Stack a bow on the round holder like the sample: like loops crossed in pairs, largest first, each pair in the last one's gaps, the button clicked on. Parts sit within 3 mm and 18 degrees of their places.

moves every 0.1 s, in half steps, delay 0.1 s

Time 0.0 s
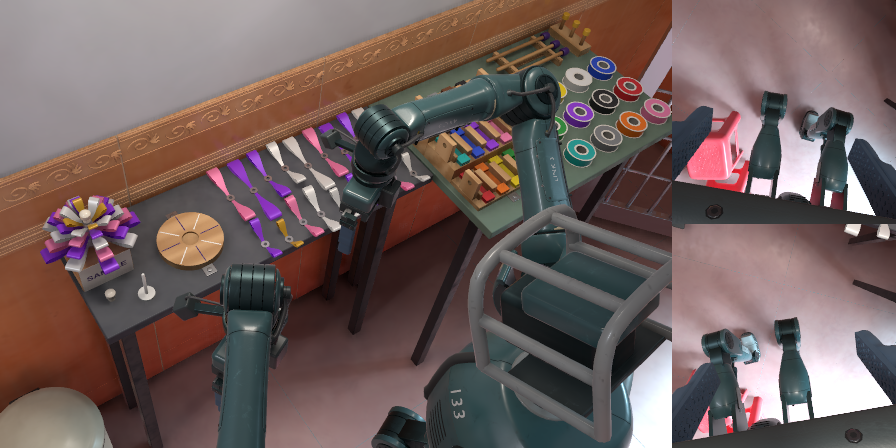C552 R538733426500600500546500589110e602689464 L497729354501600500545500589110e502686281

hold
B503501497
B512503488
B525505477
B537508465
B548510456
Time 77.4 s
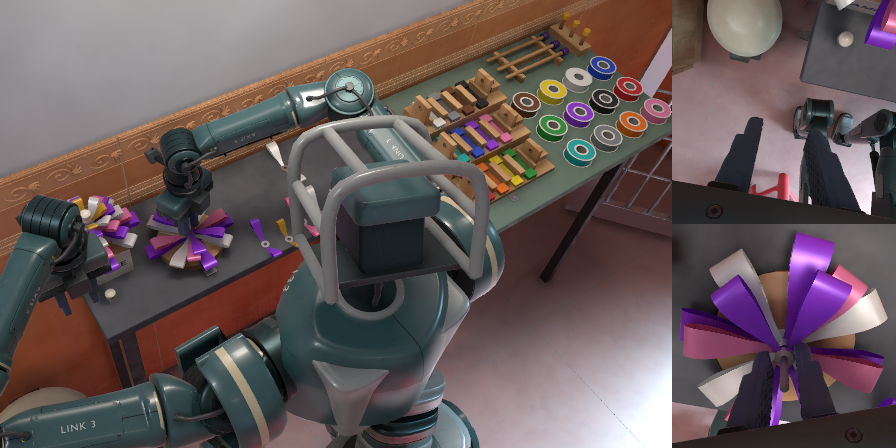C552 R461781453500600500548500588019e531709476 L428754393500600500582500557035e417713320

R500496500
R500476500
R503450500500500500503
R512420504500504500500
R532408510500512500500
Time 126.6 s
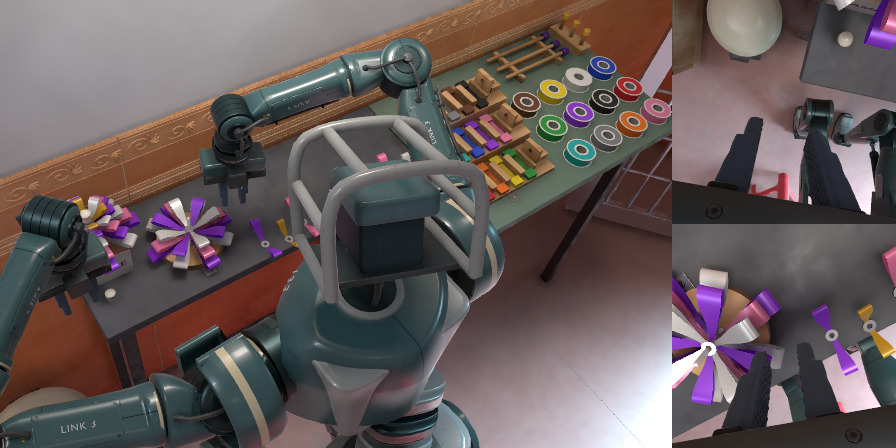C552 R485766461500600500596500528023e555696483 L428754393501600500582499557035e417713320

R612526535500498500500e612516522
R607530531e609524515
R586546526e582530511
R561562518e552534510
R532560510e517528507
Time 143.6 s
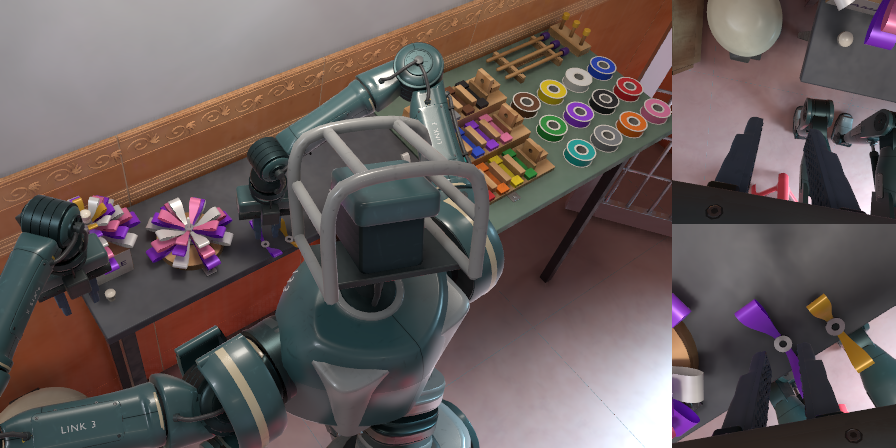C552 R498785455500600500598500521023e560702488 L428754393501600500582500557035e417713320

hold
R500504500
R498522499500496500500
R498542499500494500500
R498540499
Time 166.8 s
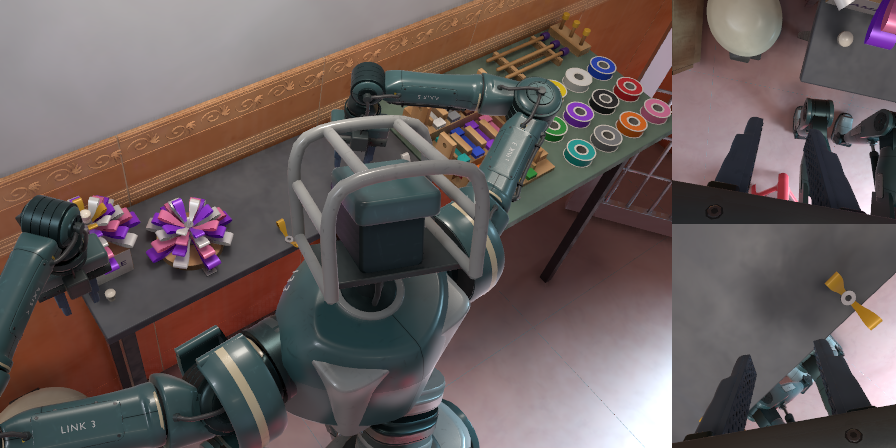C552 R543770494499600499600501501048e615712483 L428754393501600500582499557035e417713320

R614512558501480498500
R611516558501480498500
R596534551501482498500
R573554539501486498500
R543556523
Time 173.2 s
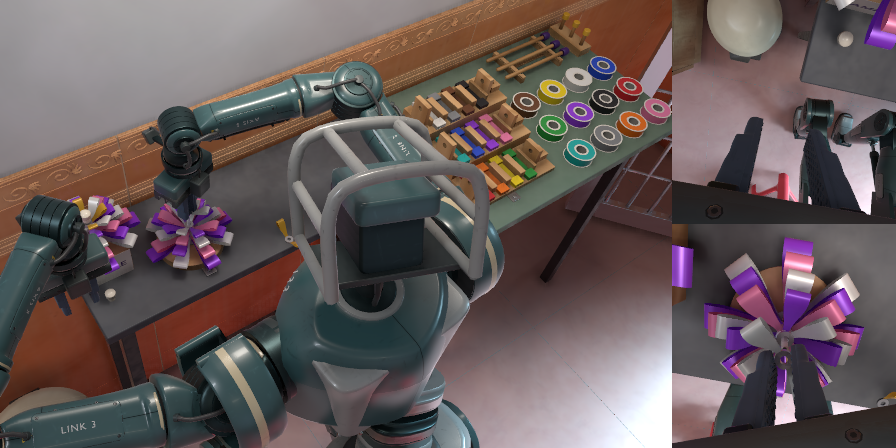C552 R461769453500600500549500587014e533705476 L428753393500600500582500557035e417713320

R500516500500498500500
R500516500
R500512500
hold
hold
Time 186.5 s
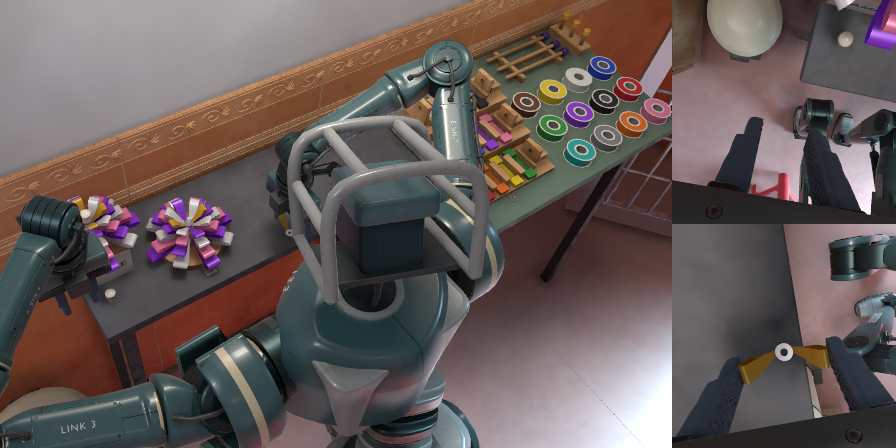C552 R510781459500600500561500421066e574699489 L428754393501600500582500557035e417713320

R447404495e472460478
R415436489498502499500e430472478
R389468488e400486476
R377492487500502500500
R375502486502502501500
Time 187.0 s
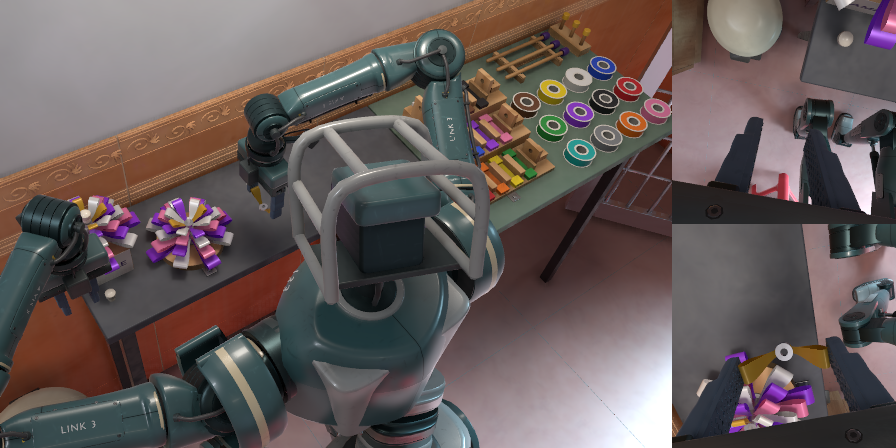C552 R493761457500600500561499421066e562690483 L428753393500600500582500557035e417713320

R384504487
R398504489500502503500
R421504494
R446504497502502501500
R472502498
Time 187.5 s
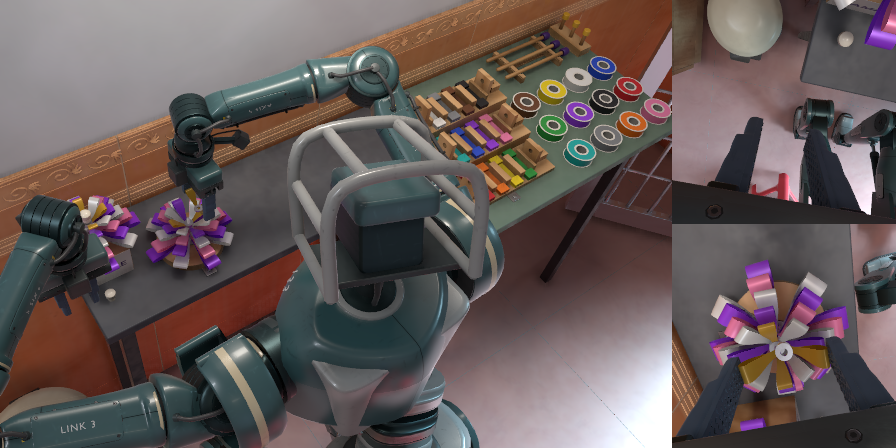C552 R465762454501600500559499419066e537695473 L428754393500600500582500557035e417713320

hold
hold
hold
hold
R500518503
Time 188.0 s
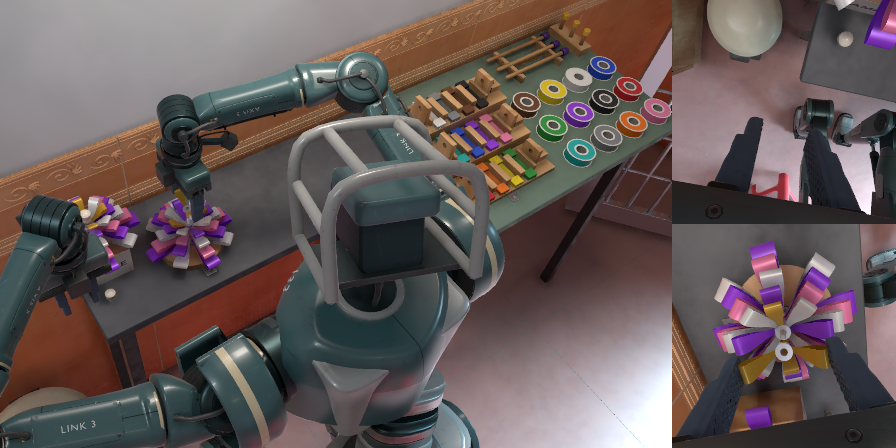C552 R462762453500600500559500419066e534696472 L428753393500600500582500557035e417713320

R500534503
R500532500
R500522500
R500516500
R500512500
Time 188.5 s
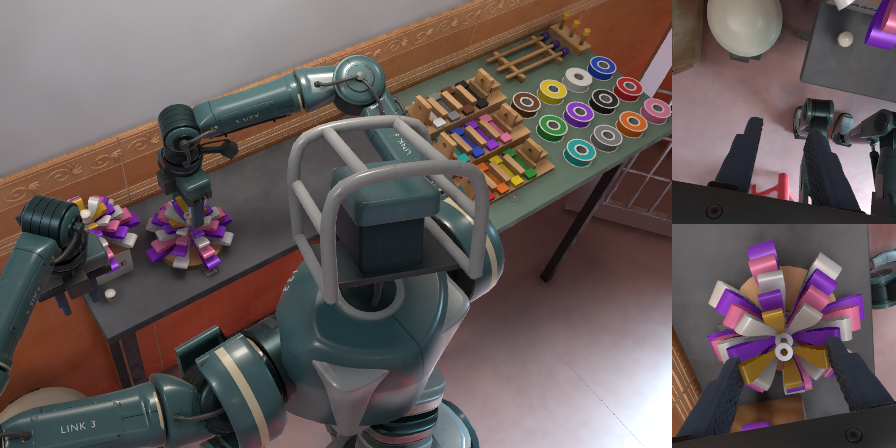C552 R462768453500600500559500419066e533699473 L428753393501600500582500557035e417713320

R500510500
R500512500
Re500498497
hold
hold
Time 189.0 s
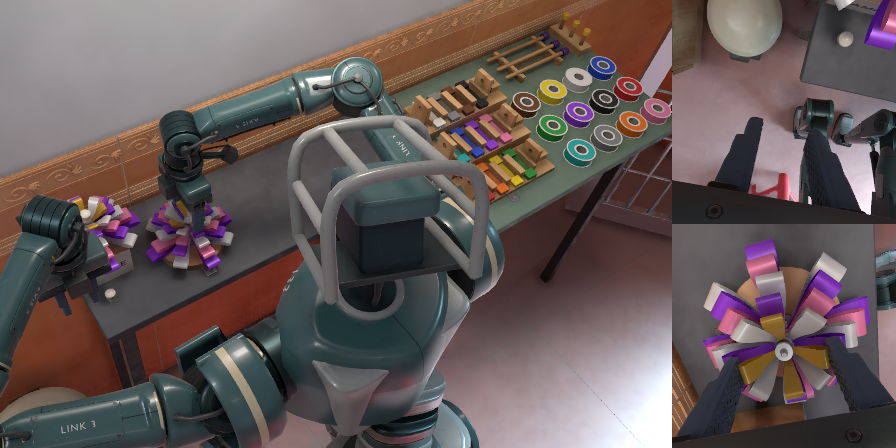C552 R462771453500600500559500419066e533700473 L428754393501600500582500557035e417713320

hold
R500500500500500500515 L506516519507500505500
R500496500 L511538540513498509500
R502480501 L520560563520498514500
R508462506 L520576580526498518500
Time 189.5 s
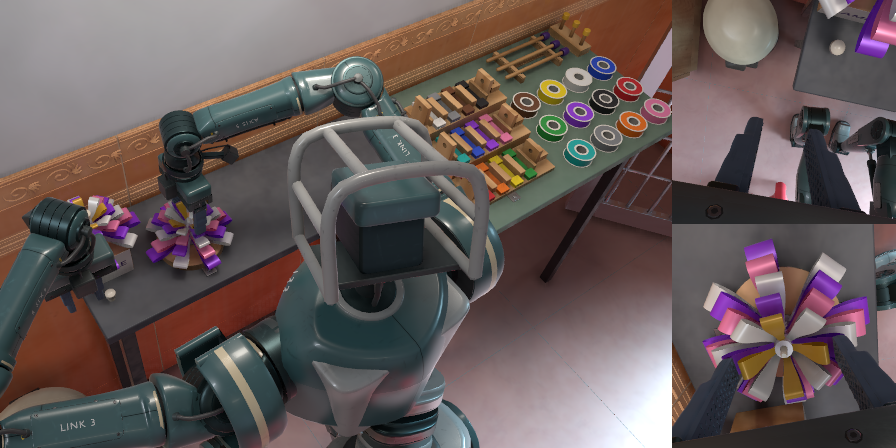C552 R462770453500600500559500419081e533699473 L429757397497600505582500558035e416713321

R532454517 L511588581534498521500
R560454530 L501588572536498522500e490512532
R583462541 L496568551529500518500e492514519
R598474549 L494544530521500512500
R603484552498500499500 L494522513513500506500
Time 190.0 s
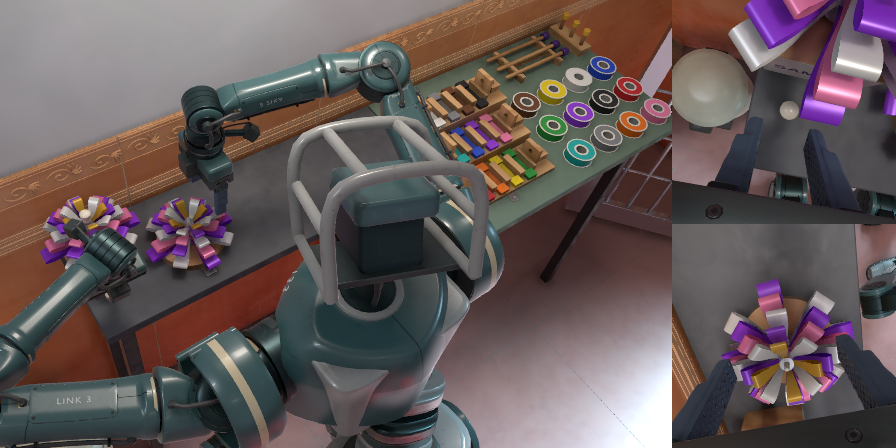C552 R473760460500600501559501419081e545693478 L431778415479593530581500559035e413716331

R603486552e609494530
R603484552e610496521
R602484550e609504515 L500500500
R594486547e601510510
R582488543e587514505
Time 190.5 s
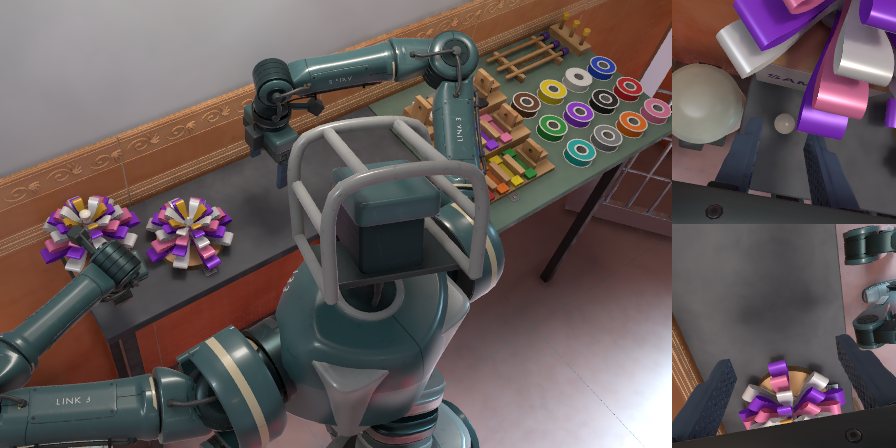C552 R500755474500600500559500419081e575692485 L430781417476591535581499559035e413717330

R560490532e563512500
R539494520500500500500e543508498
R520496509
hold
R500500500
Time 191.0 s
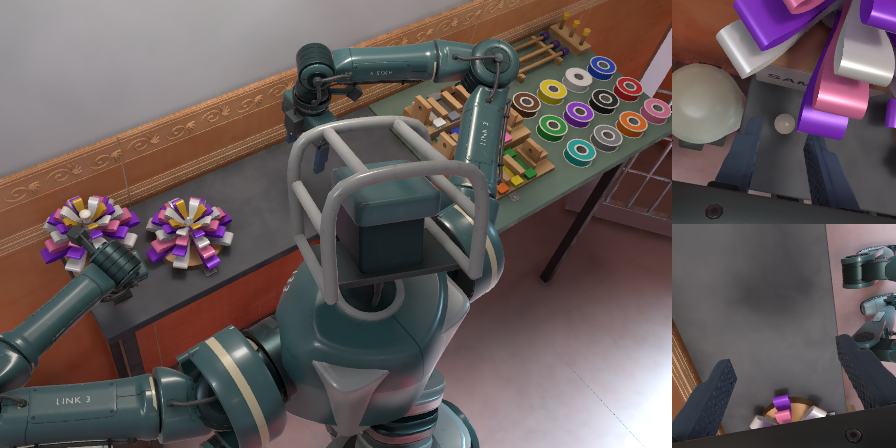C552 R515753481499600500559501419081e590695486 L430781417476591535581499559035e413717330

hold
L500502500
L498516506
L496532512
L494536513
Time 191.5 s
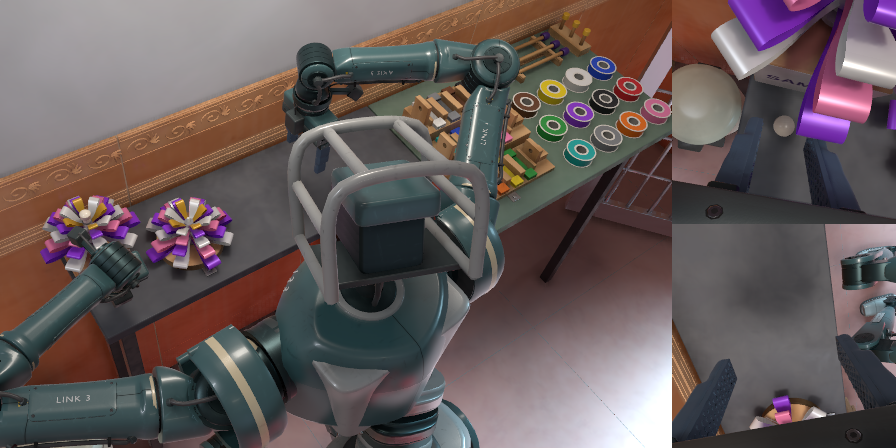C552 R515753481500600500559500419081e590695486 L429783418476591535581499559035e413718331

L493532510
L495520507
L497508505500500500465
L499502502
hold
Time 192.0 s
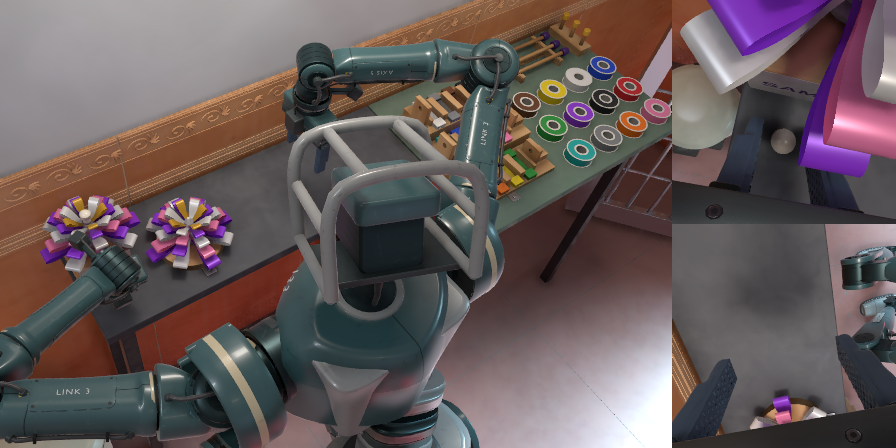C552 R515753481500600500559500419081e590695486 L428789420476591534581499559029e412719335

hold
hold
hold
L501496498
L506478492
L511456484500498500500
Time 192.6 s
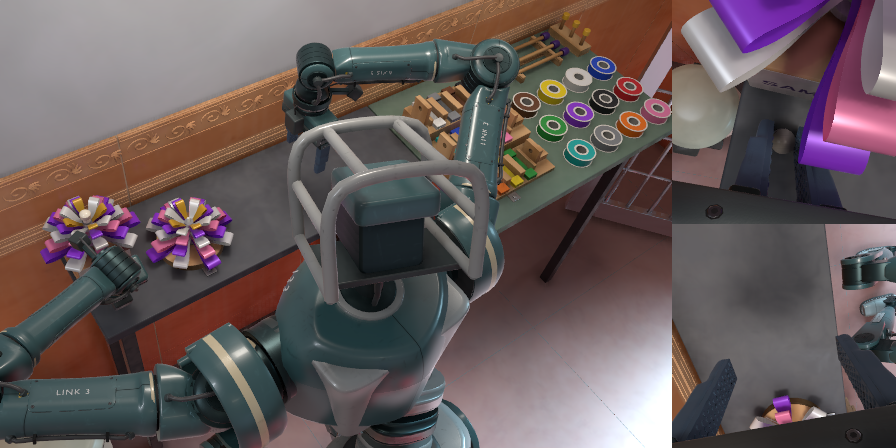C552 R515753481500600500559500419081e590695486 L428789419476591534581499559018e412719334

L516426474500486500500
L521404471499472502500e509460491
L528402488499452502500e507434539
L536416515498440499500
L550450557498448499500
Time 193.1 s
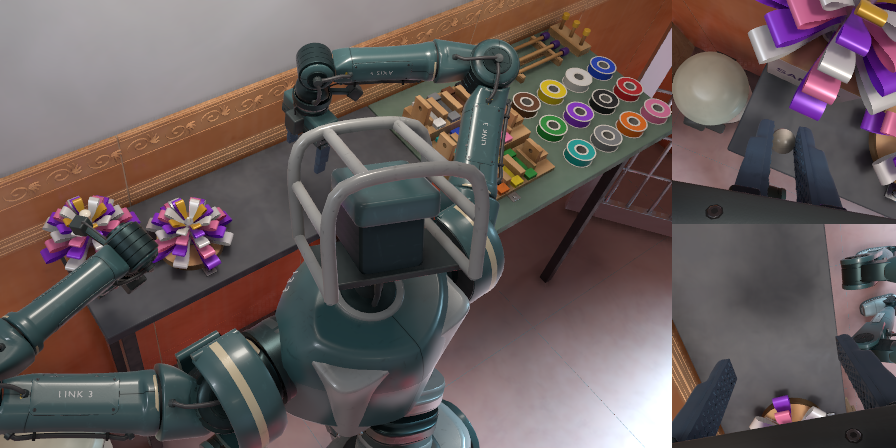C552 R515753481500600500559500419081e590695486 L434767415467591527563499578018e413711334

L563484591500464500500
L569502607500472500500e543458665
L571504608501474498500e555474651
L566504600501476498500e562486631
L561504591503480500500
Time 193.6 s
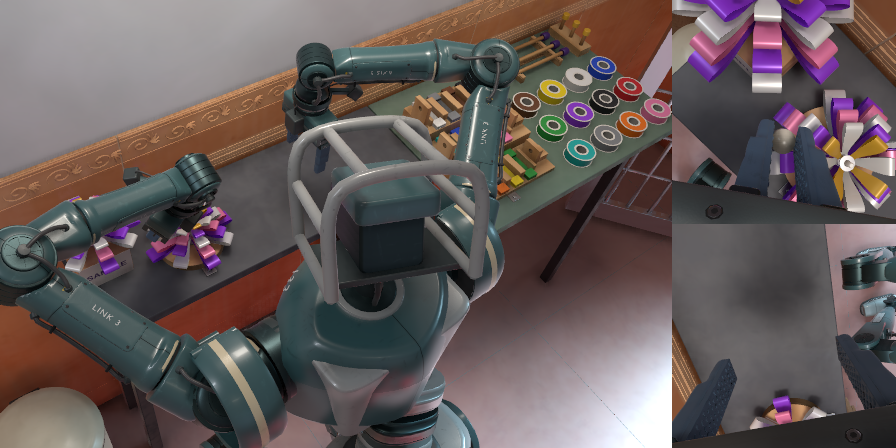C552 R515753481500600500559500419081e590695486 L451763440461591514534500594018e422697373

L546502571503484500500
L530502548501490498500
L514500525500496500500
hold
hold
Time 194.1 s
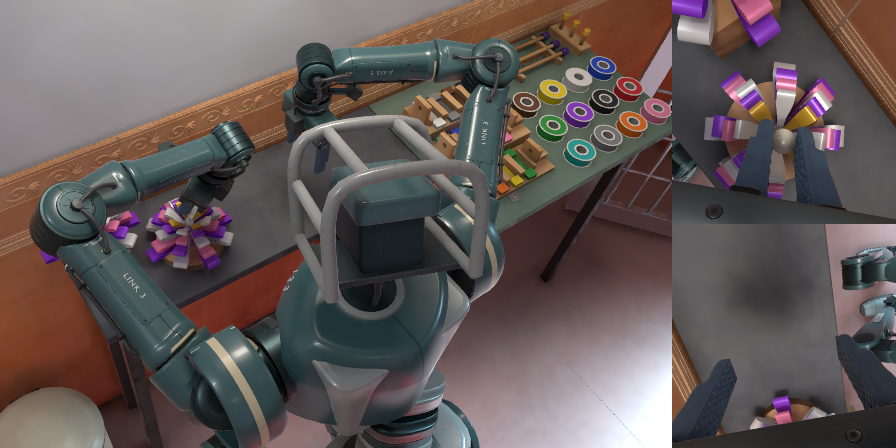C552 R515753481500600500559500419081e590695486 L460763454459591510524500597018e434697393

hold
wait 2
L499502502
L499508502
L499512502
L498512499
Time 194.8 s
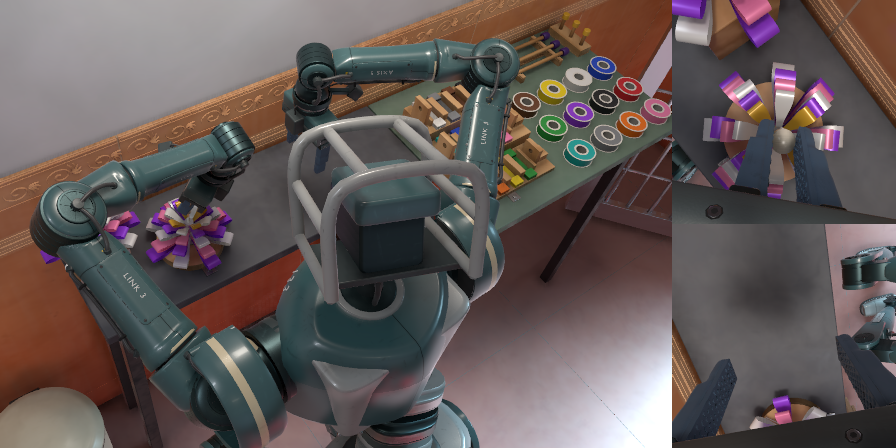C552 R515753481500600500559500419081e590695486 L460764454459591510524500597018e434697393

L498512499
L500512500
L500512500
L500512500
L500510500
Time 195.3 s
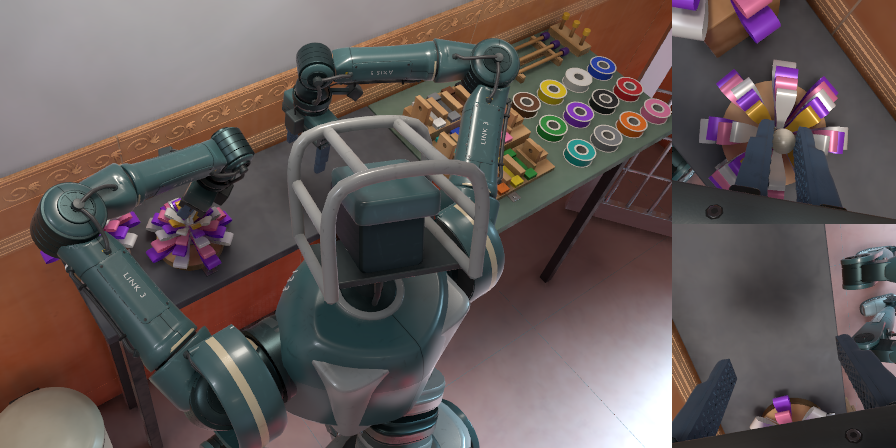C552 R515753481500600500559500419081e590695486 L460767454459591510524500597018e433699394

L500510500
L500510500
L500508500
L500506500
hold
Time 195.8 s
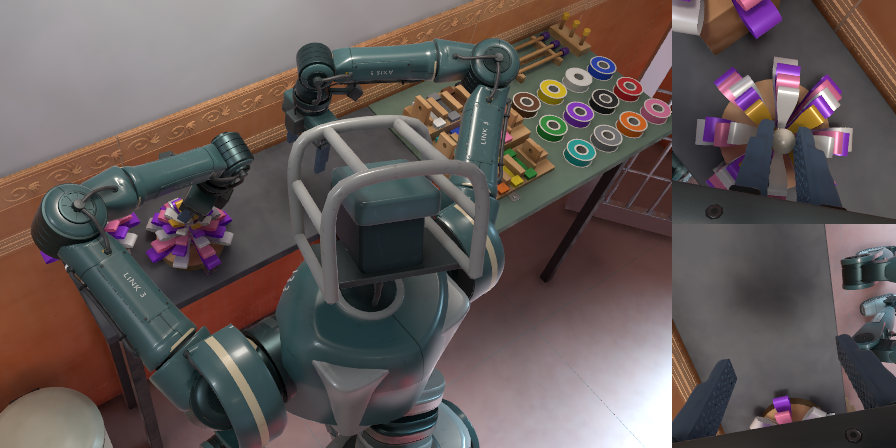C552 R515753481500600500559500419081e590695486 L459770454459591510524500597018e433700394

hold
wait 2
L500504500
L500506500
L500508500
L500510500
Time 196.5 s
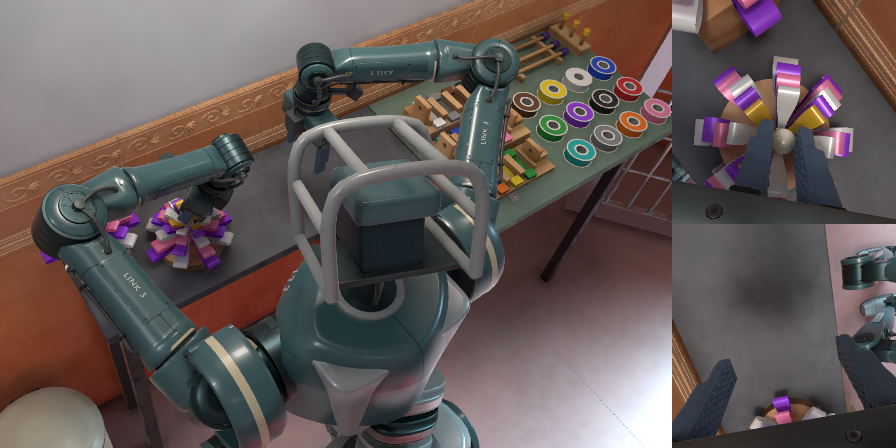C552 R515753481500600500559500419081e590695486 L459770454459591511524500597018e433700394

L500512500
L498514499
L498516499
L498518499
L498520499
L498522499
hold
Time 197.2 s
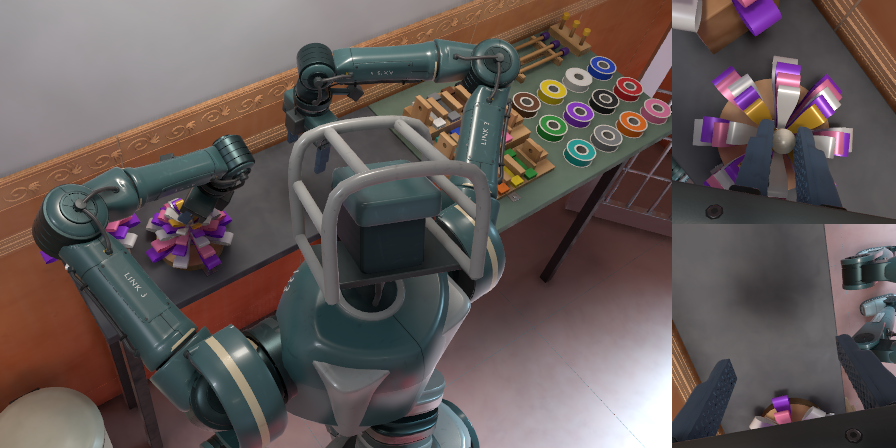C552 R515753481500600500559501419081e590695486 L460771454458590511524499597018e433701395

L499502502500500500500
L498502499498500499500
hold
hold
hold
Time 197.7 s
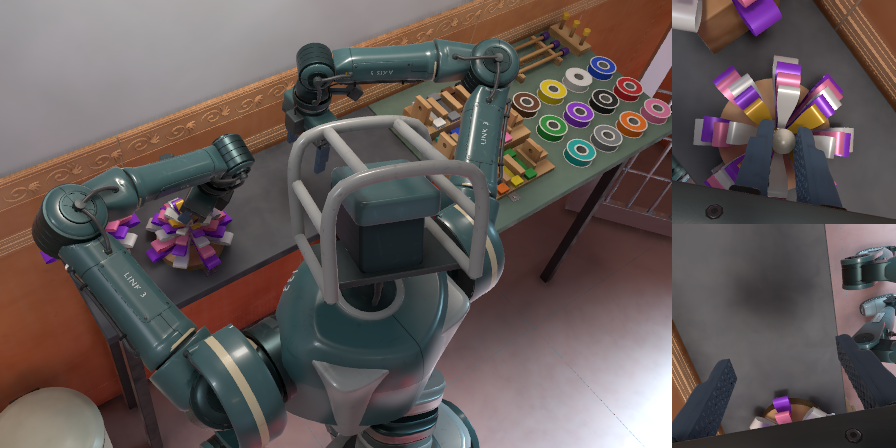C552 R515753481500600500559500419081e590695486 L460771454459590511524500597018e433701395

L499502502
L500502500
L500498500
L500494500501500498500
hold
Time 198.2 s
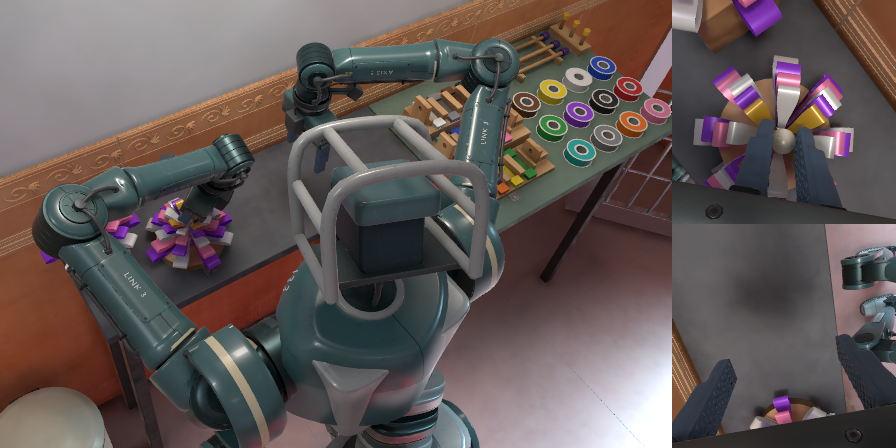C552 R515753481500600500559500419081e590695486 L460771454459591511524500597018e433701395

hold
hold
L500502500
L500504500500500500510
L500504500500500500506
hold
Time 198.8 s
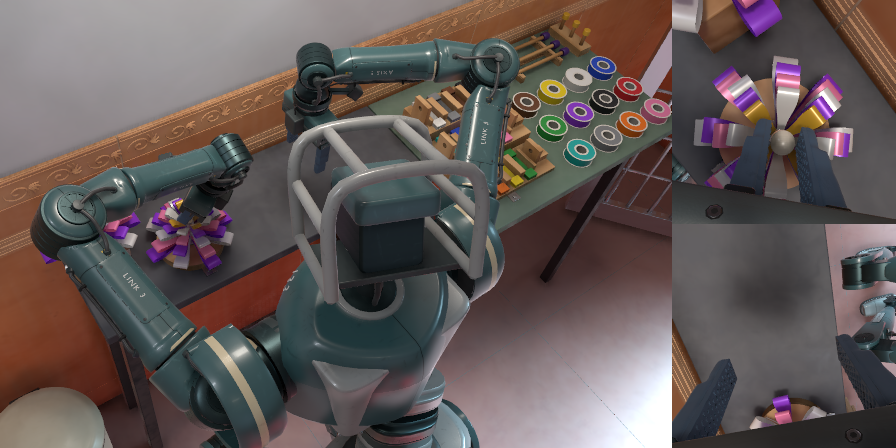C552 R515753481500600500559500419081e590695486 L459770454460591511524499597026e433701394

hold
L501496498
L507478497
L512454489498500499511
L512438462496500492500
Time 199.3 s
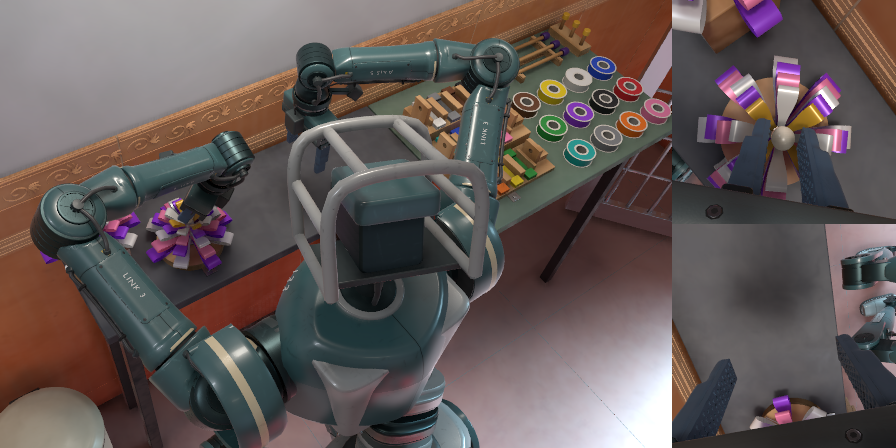C552 R515753481500600500559500419081e590695486 L460767453460591511524499597024e433700394

L508432430494500481500
L496444397491500471500
L490458378489500463500
L487466376489500463500
L487470386490500466500e455522380
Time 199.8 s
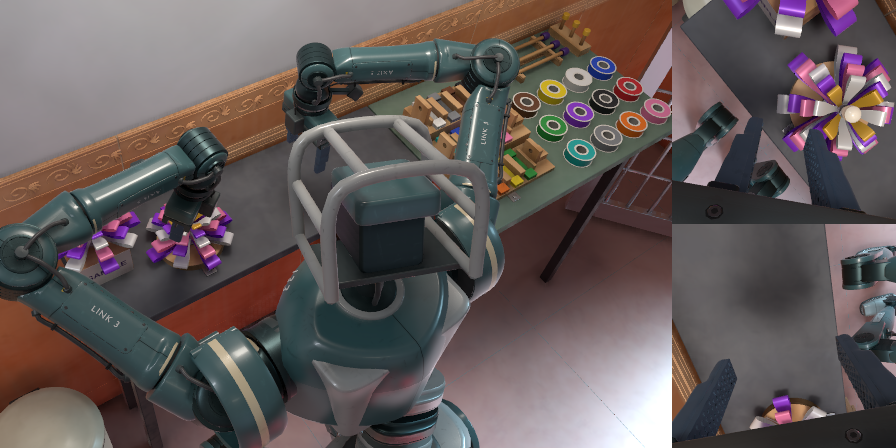C552 R515753481500600500559500419081e590695486 L461753430482598505524500597035e423696374

L490478413491500474500e472518407
L495484441494500481500
L497494469
hold
hold
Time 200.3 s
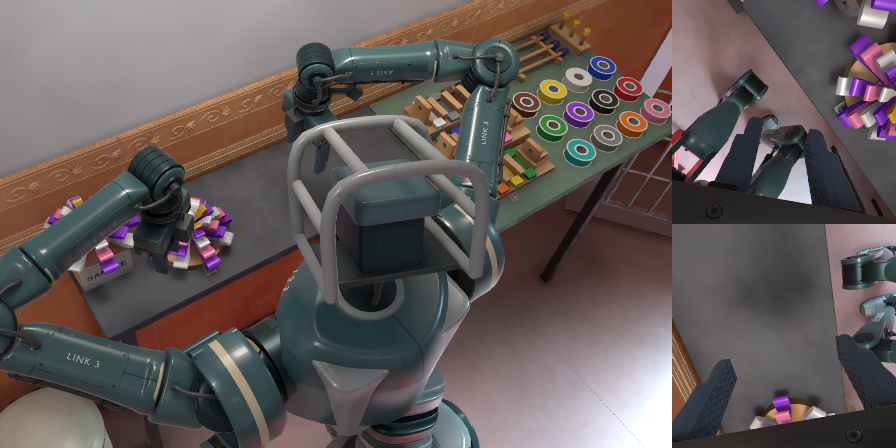C552 R515753481500600500559500419081e590695486 L459748413500600501525500597035e416701352

hold
hold
hold
hold
hold
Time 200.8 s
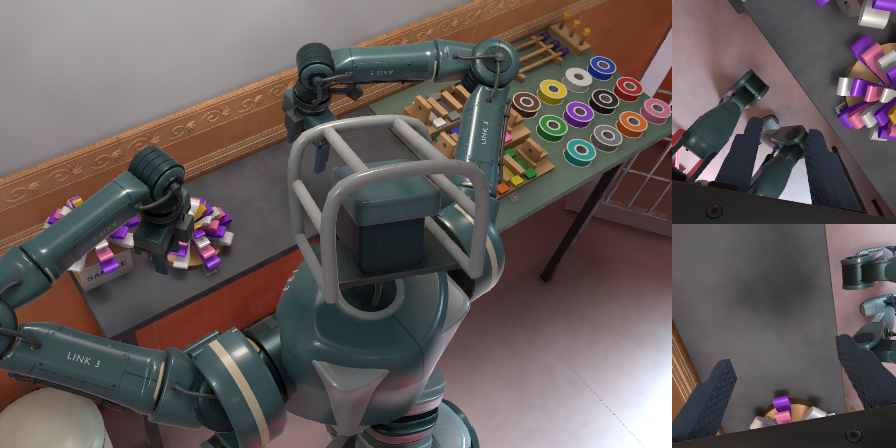C552 R515753481500600500559500419081e590695486 L459748413500600500524500597035e416701352

hold
hold
hold
hold
hold
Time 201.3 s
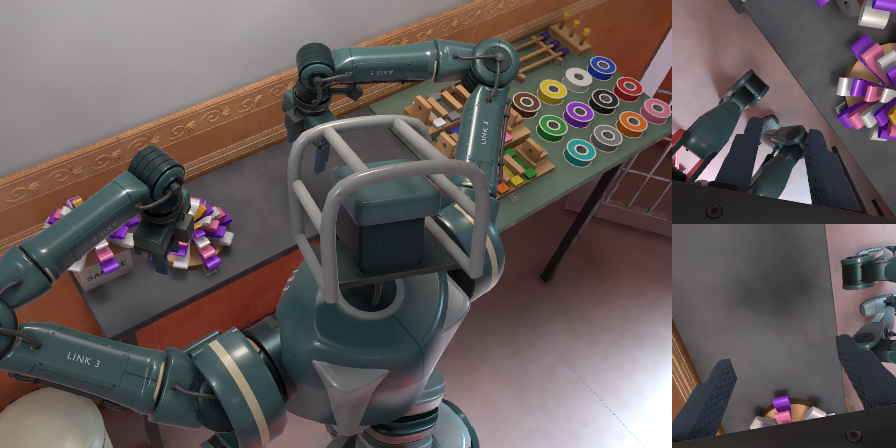C552 R515753481500600500559500419081e590695486 L459748413500600500524500597035e416701352

done
